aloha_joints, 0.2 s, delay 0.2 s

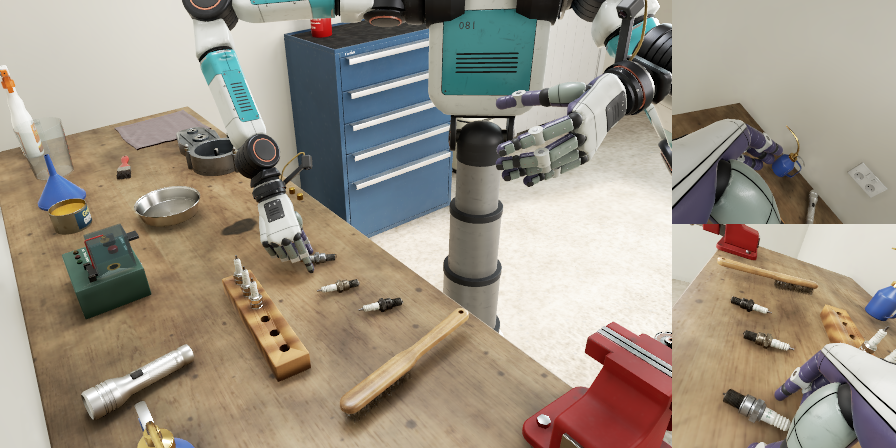R joints -61 101 6 115 144 3 -49, 323 -321 14, -12 27 -96, 95 32 -3, 25, tips 22 12 125, 21 73 124, 6 30 89, -8 25 78, -18 28 74. L joints 36 27 -18 116 66 -64 78, 519 20 368, -6 -97 -23, -98 2 19, 93, tips 15 10 122, 21 -103 119, 4 -105 123, -13 -106 119, -28 -101 98. Torso joints 548. Camera 1174 -21 621, -83 -23 -51, -22 97 -7
[0.630, 0.479, -0.321, 2.020, 1.155, -1.117, 1.366, 1.00, 0.015, 0.010, 0.122, 0.021, -0.103, 0.119, 0.004, -0.105, 0.123, -0.013, -0.106, 0.119, -0.028, -0.101, 0.098, -1.063, 1.769, 0.108, 2.010, 2.518, 0.048, -0.847, 0.27, 0.022, 0.012, 0.125, 0.021, 0.073, 0.124, 0.006, 0.030, 0.089, -0.008, 0.025, 0.078, -0.018, 0.028, 0.074, 0.548]

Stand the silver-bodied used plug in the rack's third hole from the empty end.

[0.631, 0.477, -0.324, 2.018, 1.154, -1.118, 1.366, 1.00, 0.015, 0.010, 0.122, 0.021, -0.103, 0.119, 0.004, -0.105, 0.123, -0.013, -0.106, 0.119, -0.028, -0.101, 0.098, -1.104, 1.748, 0.129, 2.011, 2.168, 0.073, -0.532, 0.09, 0.018, 0.020, 0.125, 0.021, 0.072, 0.124, 0.006, 0.029, 0.089, -0.009, 0.025, 0.078, -0.016, 0.029, 0.074, 0.548]
